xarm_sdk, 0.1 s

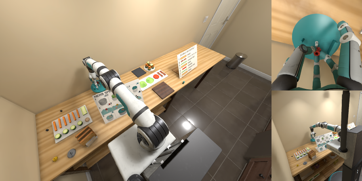R 806 63 995, 0 0 -100, 61 79 0, 15, tips 0 -15 147, 89 -29 145, 9 13 147, -10 13 147, -89 -29 145. Base. Camera 5 143 1740, 50 -36 -79, -59 -81 0
arm.set_servo_cartesian([805.5, 62.6, 994.5, 179.9, -0.1, 142.2])
arm.set_gripper_position(82)
arm.move_thumb(0.0, -14.6, 146.9)
arm.move_index(88.8, -29.2, 145.0)
arm.move_middle(9.0, 13.2, 147.1)
arm.move_ring(-9.8, 13.0, 146.8)
arm.move_little(-89.1, -29.0, 145.0)
base.move(0.0, 0.0, 0.0)

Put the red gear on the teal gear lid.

arm.set_servo_cartesian([802.6, 62.3, 994.2, 179.5, -0.1, 142.7])
arm.set_gripper_position(4)
arm.move_thumb(0.0, -6.3, 142.7)
arm.move_index(89.7, -29.3, 145.0)
arm.move_middle(3.7, 4.8, 142.2)
arm.move_ring(-3.6, 4.3, 140.9)
arm.move_little(-90.0, -29.0, 145.0)
base.move(-0.1, -0.1, 0.0)
